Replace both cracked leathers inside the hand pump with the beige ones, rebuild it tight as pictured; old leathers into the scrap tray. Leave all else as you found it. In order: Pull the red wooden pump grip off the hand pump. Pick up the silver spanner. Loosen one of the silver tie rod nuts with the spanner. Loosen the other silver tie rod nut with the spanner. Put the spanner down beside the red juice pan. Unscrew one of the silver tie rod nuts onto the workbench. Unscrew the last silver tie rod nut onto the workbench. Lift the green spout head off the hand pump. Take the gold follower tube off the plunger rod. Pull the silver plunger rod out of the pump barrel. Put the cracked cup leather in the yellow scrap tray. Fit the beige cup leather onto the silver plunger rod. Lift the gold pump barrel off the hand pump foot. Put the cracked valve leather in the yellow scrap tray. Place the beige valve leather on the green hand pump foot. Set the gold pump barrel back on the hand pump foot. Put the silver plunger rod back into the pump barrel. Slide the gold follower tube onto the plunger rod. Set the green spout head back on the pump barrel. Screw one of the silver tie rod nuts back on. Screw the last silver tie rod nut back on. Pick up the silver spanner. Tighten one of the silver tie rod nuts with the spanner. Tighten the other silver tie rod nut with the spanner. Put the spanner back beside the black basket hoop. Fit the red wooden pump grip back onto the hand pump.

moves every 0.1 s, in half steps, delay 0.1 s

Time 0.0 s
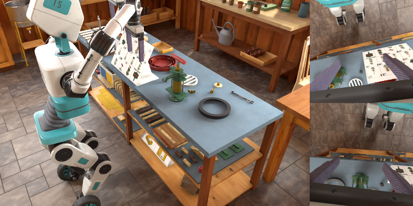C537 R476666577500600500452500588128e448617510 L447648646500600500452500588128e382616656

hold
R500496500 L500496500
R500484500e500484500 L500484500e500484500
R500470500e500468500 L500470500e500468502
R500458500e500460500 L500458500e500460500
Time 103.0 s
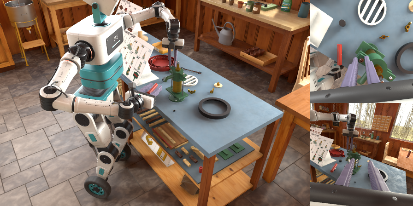C537 R503680524547514587588500453040e397658471 L530710632500600500590500457020e510644705

L502500500500614500500
L500500500500614500500
L500500500500614500500e500498500
L500500500500614500500
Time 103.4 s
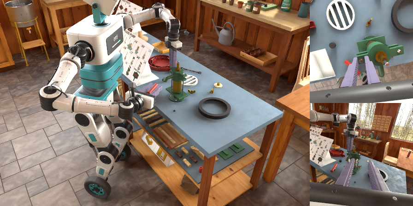C537 R503680524547514587588500453040e397658471 L530710632500600500526500403020e510645704

L500500500500612498500
L500500500500612498500
L500500500500614500500
L500500500500614500500e500500500
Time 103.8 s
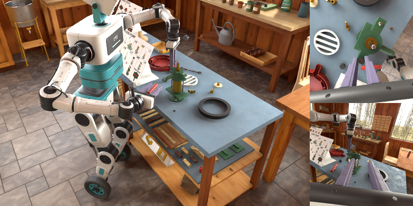C537 R503680524547514587588500453040e397658471 L530710632500600500443501418020e510647704

L500500500500612500500
L500500500500614500500
L500502500500614500500
L500500500500612500500e500500498
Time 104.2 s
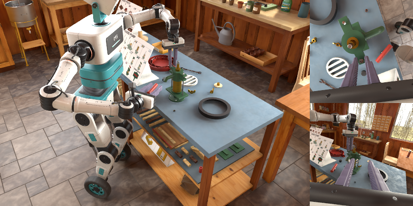C537 R503680524547514587588500453040e397657471 L530710632500600500402500481020e510647705

L500500500500612500500
L500498500500614500500
L500500500500614500500e500500500
L500500500500614500500
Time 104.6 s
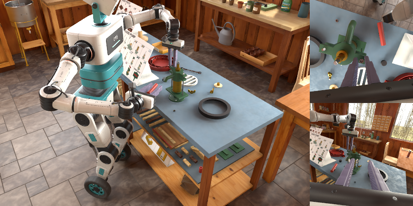C537 R503680524547514587588500453040e397658471 L530710632500600500429500571020e510647705

L500500500500614500500
L500500500500612500500
L500500500502612500500e502498496
L500500500500614498500
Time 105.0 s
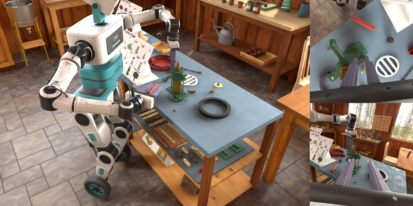C537 R503680524547514587588500453040e397658471 L530710632500600500508500600020e510648704

L500500500500606500480
L500500502500564500500
L500500500500522500500
hold
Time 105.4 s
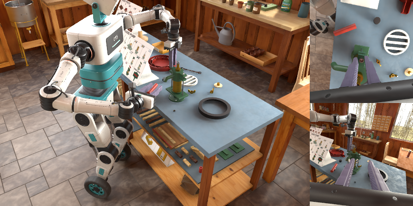C537 R503680525547514587588500453040e397658471 L530710632500600500565501576020e510649705

hold
hold
hold
hold
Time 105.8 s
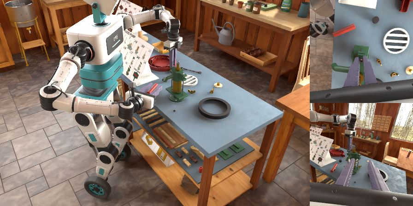C537 R503680525547514587588500453040e397658471 L530710632500600500565500576012e510649705

L500500498500452500500
L500500498500404500500e500496500
L500500498500388500500
L500500498500386500500
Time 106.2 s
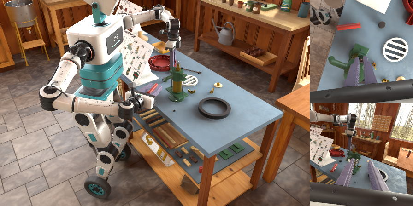C537 R503680525547514587588500453040e397658471 L530710632500600500523500597012e510648704

L500500498500386500500e500494500
L500500498500386500500
L500500498498388500500
L500500498498388500500
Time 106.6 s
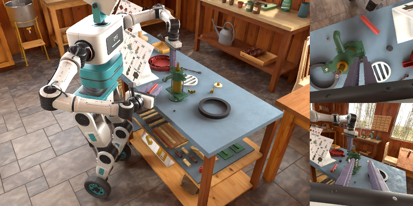C537 R503680525547514587588500453040e397658471 L530710632500600501440500580012e510647705

L500500498500386500500e500494500
L500500498500386500500
L500500498498386500500
L500500498498386500500
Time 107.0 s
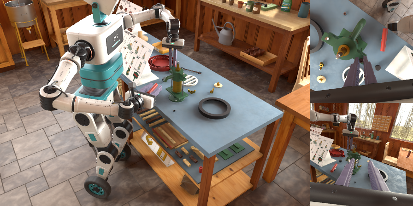C537 R503680525547514587588500453040e397657471 L530710632500600501400500506012e510647705

L500500498500388500500e500492498
L500500498500388500500
L500500498500386500500
L500500498500386500500
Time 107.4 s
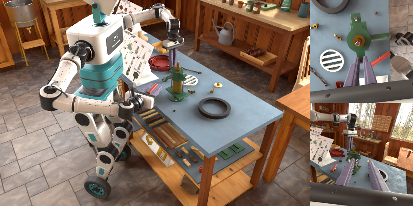C537 R503680525547514587588500453040e397658471 L530710632500600500431500427012e510646704

L500500498500386500500
L500500498500386500500e498490504
L500500498500386500500
L500500498500386500500
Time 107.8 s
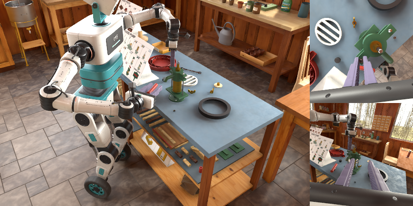C537 R503680525547514587588500453040e397658471 L530710632500600500501500400012e510645704

L500500498500388500500
L500500498500388500500
L500500498500386500500
L500500498500394500510e500492498
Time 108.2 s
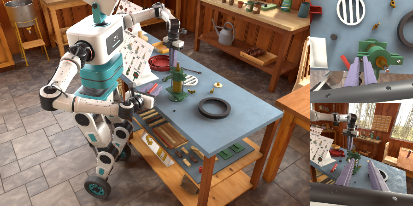C537 R503680525547514587588500453040e397658471 L530710632500600500583500445012e510645704

L500500498500436500508
L500500498500478500500
hold
hold
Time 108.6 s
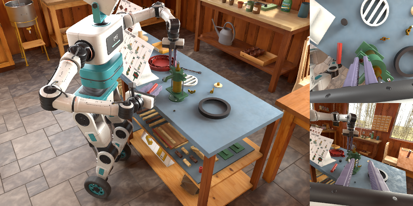C537 R503680524547514587588500453040e397658471 L530710632500600500598500482022e510644704

hold
L500500502500508500500
L500500502500548500500
L500500500500592500500
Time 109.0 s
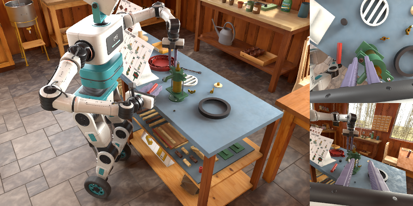C537 R503680524547514587588500453040e397658471 L530710632500600500598500480020e510644704

L500502500500610500500
L500500500500614500500e500500500
L500500500500614500500
L500500500500614500500
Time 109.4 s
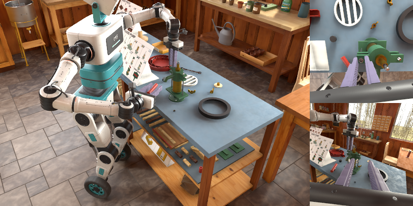C537 R503680525547514587588500453040e397658471 L530710632500600500546501411020e510645704

L500500500500614500500
L500500500498612500500e498500504
L500500500498612500500
L500500500500614498500
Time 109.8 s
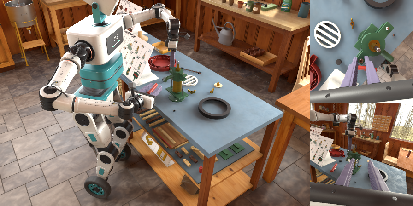C537 R503680524547514587588500453040e397658471 L530710632500600500462500408020e510646705

L500500500500614498500
L500500500500614500500
L500500500500612500500e500496498
L500500500500612500500
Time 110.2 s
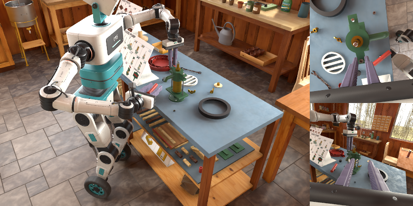C537 R503680524547514587588500453040e397658471 L530710632500600500405500470020e510646705

L500500500500614500500
L500500500500614500500
L500500500500614500500
L500500500500614500500e500500500
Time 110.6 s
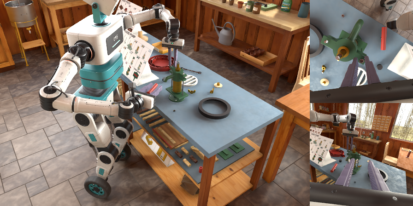C537 R503680524547514587588500453040e397658471 L530710632500600500416500554020e510648705

L500500500500612500500
L500500500500612500500
L500500500500614498500
L500500502500614498500e500500498
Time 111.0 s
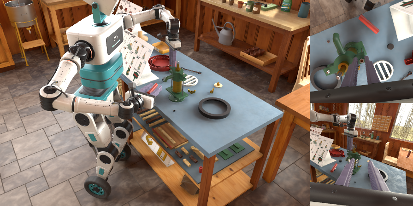C537 R503680524547514587588500453040e397658471 L530710632500600499487500599020e510648705

L500500502502612500500
L500500500500604500480
L500502498500566500500
L500500500
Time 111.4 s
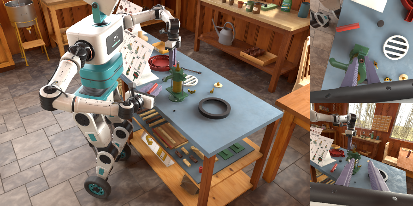C537 R503680524547514587588500453040e397657471 L530710632500600500562500579020e510649705

hold
L500500500500500500500
hold
L500500498500492500500
